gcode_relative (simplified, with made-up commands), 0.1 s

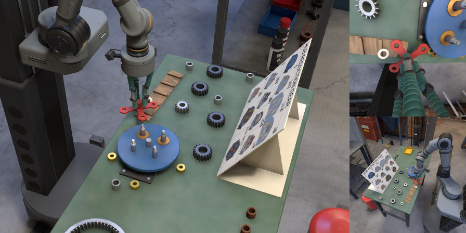R 384 -111 74, 0 0 -100, 69 -72 0, 21. Base. Camera 854 -1175 1135, -22 68 -70, 94 34 3

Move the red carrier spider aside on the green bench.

G91 G1 X-0.3 Y-0.1 Z-8.0 A0.0 B0.0 C0.0 S12.7
